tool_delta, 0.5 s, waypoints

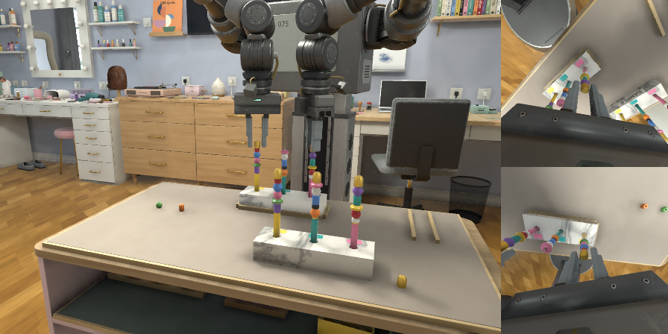R 16 175 918, 0 100 2, -100 0 -3, 24. L 149 174 873, 0 100 0, 26 0 -96, 20. Base. Camera 355, 0 25 97, 100 0 0

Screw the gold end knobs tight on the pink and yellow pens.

R500499500500500559486 L500501500500500559490 B500500500
